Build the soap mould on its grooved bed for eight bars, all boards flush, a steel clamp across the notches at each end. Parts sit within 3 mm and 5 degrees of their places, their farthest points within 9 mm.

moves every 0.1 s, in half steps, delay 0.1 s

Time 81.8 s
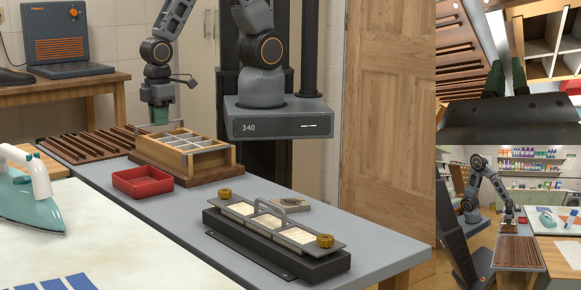C515 R458596645500600500556500417015e502479671

R497518497
R499516498
R499514498498500501500
hold
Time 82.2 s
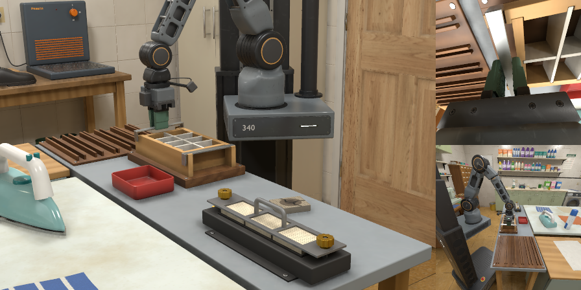C515 R458598645501600500556500417015e500481670

R499508498
hold
hold
R499504498498500501510
R499502498
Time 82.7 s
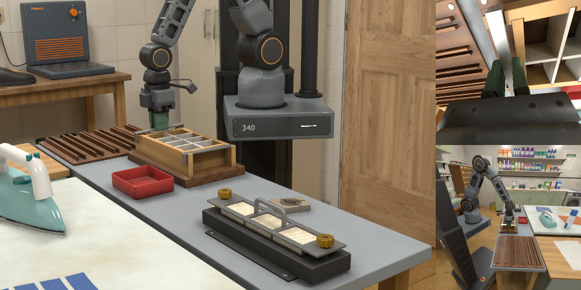C515 R458599645501600500556500417015e500481669

hold
R500500500
hold
R500498500
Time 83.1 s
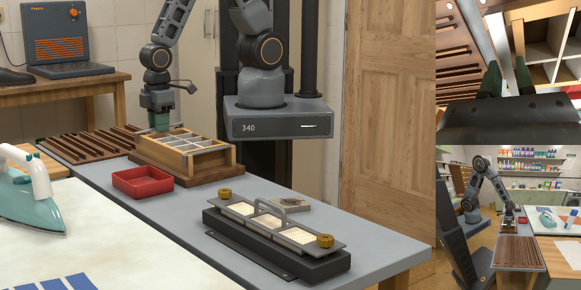C515 R457599644500600499556499417025e500481670

R500490500
R501482502500500500481
hold
R500496500
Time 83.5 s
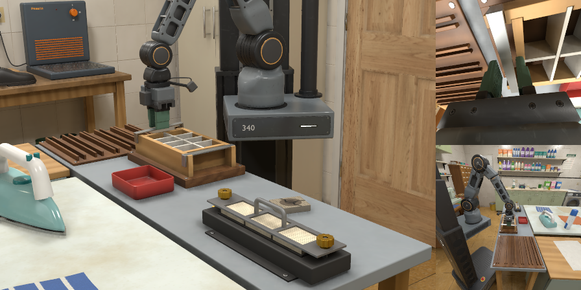C515 R458597645500600499556499417025e501480671

hold
hold
hold
R498502501
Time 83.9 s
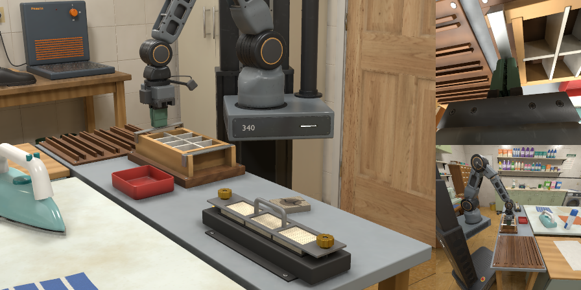C515 R458597645500600499556499417003e502480671

R500504500
R500508500
R500512500
R500514500
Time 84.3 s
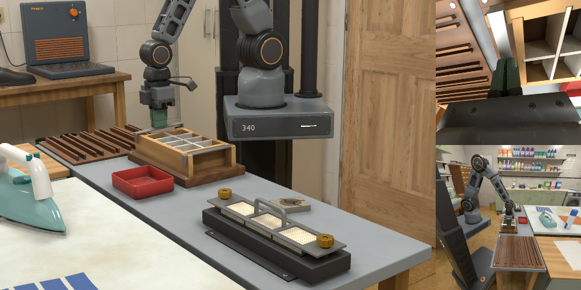C515 R458597645500600499556499417003e501480670

R499518498
R499520498
R499520498
R497520497
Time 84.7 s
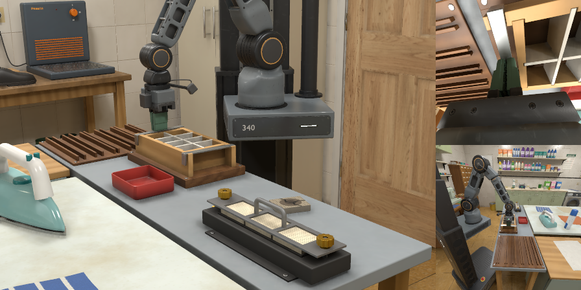C515 R458600645501600500556499417003e499481669

R492520494
R485520489
R484520487501500502500
hold
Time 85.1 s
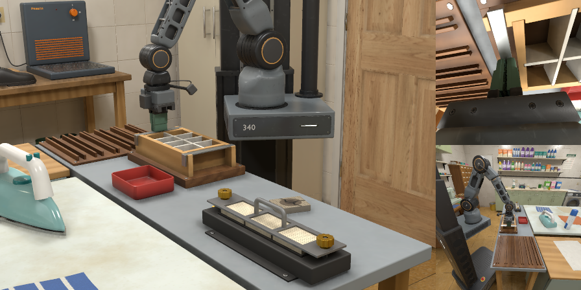C515 R457600645501600500557499418003e499481669

hold
R493514495
R500506500
R501488502
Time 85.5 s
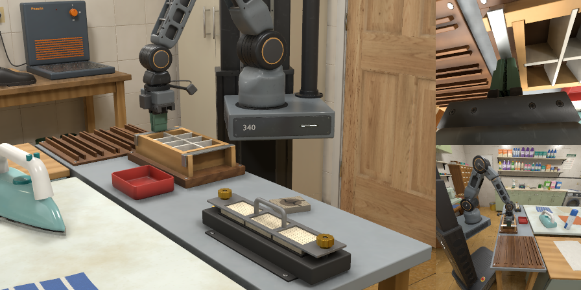C515 R457600645500600500557500418003e499481669

R501466502500500500540
R504428502500500500540
R510400505500500500540
R523392514500500500540
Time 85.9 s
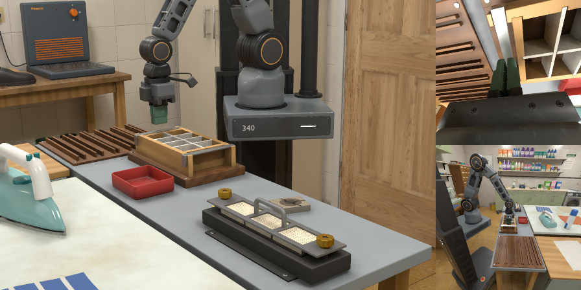C515 R458592645500600500557500418003e505478673

R537402521500500500540
R537430521500500500540
R530458516502500499540
R515482508502500499540
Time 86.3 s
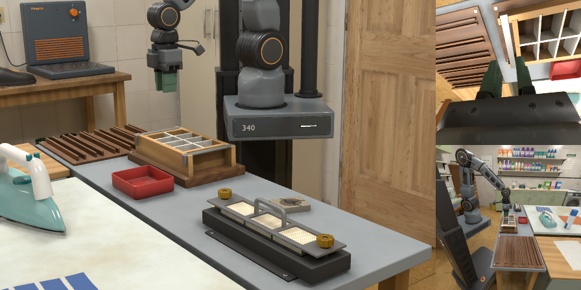C515 R464572649499600500557500418029e524473683

R505496503500500500540
R500500500500500500540
R500500500500500500538
hold
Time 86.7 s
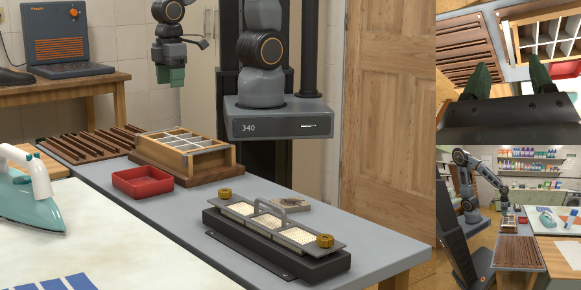C515 R466569650500600500557500418065e527473685

hold
hold
hold
hold
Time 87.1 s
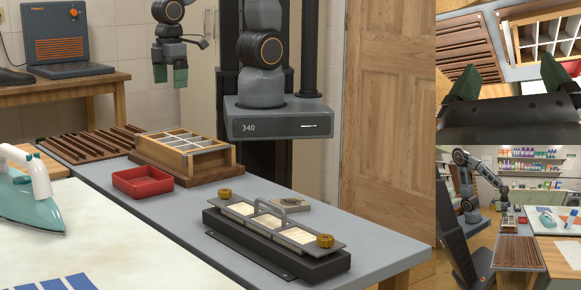C515 R466569650500600500557500418094e527473685

hold
hold
hold
hold
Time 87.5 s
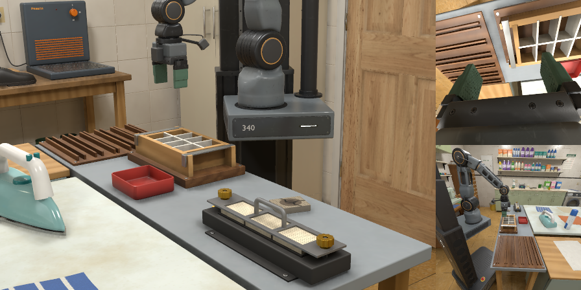C515 R466569650500600500557500418094e527473685

hold
hold
hold
hold
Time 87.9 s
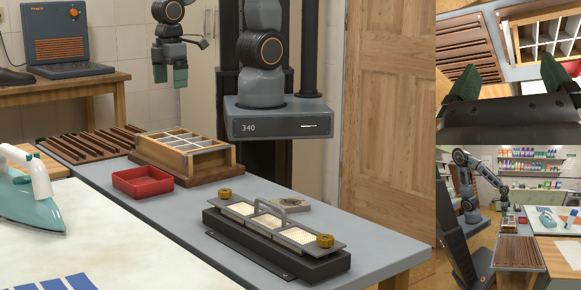C515 R466569650500600500557500418094e527473685

done
